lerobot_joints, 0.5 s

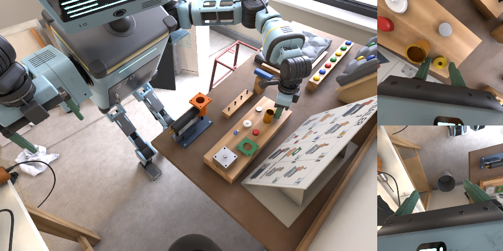R joints 38 132 24 113 -39 97 -147, 340 -344 363, 0 0 -100, 0 100 0, 110. L joints 128 39 -103 76 98 -83 56, 617 281 65, 0 -1 -100, -34 94 -1, 45. Torso joints 346. Base. Camera 787 -312 768, -45 37 -82, 71 69 -8
{"right_j1.pos": 37.8, "right_j2.pos": 131.9, "right_j3.pos": 24.1, "right_j4.pos": 112.6, "right_j5.pos": -39.3, "right_j6.pos": 96.8, "right_j7.pos": -147.2, "right_grip.pos": 100, "left_j1.pos": 128.3, "left_j2.pos": 38.7, "left_j3.pos": -102.7, "left_j4.pos": 75.5, "left_j5.pos": 97.7, "left_j6.pos": -83.1, "left_j7.pos": 55.6, "left_grip.pos": 41, "t1.pos": 346.4, "forward.pos": 0.0, "left.pos": 0.0, "turn_left.pos": 0.0}

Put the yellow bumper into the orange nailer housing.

{"right_j1.pos": 37.8, "right_j2.pos": 131.9, "right_j3.pos": 24.1, "right_j4.pos": 112.5, "right_j5.pos": -39.3, "right_j6.pos": 96.8, "right_j7.pos": -147.2, "right_grip.pos": 100, "left_j1.pos": 128.1, "left_j2.pos": 38.6, "left_j3.pos": -102.7, "left_j4.pos": 75.5, "left_j5.pos": 97.6, "left_j6.pos": -83.0, "left_j7.pos": 55.8, "left_grip.pos": 22, "t1.pos": 346.4, "forward.pos": -0.1, "left.pos": 0.1, "turn_left.pos": 0.0}
